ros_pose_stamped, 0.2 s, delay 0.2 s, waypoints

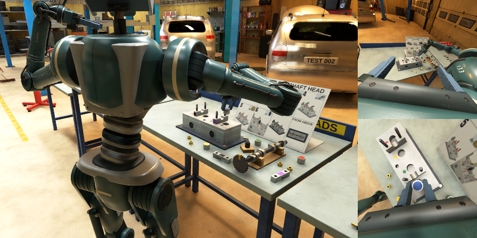R 503 -213 169, 31 31 -90, 70 -72 -1, 28. L 239 270 531, 55 -77 -31, -81 -58 0, 110. Base. Camera -661 -530 554, 84 41 -35, 43 -90 -1
right_pose: {position: {x: 0.5028, y: -0.2128, z: 0.1695}, orientation: {x: -0.903, y: -0.366, z: -0.207, w: 0.087}}
right_gripper: {position: 0.0285}
left_pose: {position: {x: 0.2388, y: 0.2699, z: 0.5314}, orientation: {x: 0.720, y: -0.371, z: 0.521, w: 0.269}}
left_gripper: {position: 0.1100}
base: {forward: 0.0000, left: 0.0000, turn_left: 0.000}

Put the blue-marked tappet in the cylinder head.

right_pose: {position: {x: 0.5052, y: -0.2136, z: 0.1421}, orientation: {x: -0.903, y: -0.364, z: -0.209, w: 0.087}}
right_gripper: {position: 0.0175}
left_pose: {position: {x: 0.2385, y: 0.2702, z: 0.5320}, orientation: {x: 0.720, y: -0.371, z: 0.521, w: 0.269}}
base: {forward: -0.0003, left: 0.0003, turn_left: -0.001}
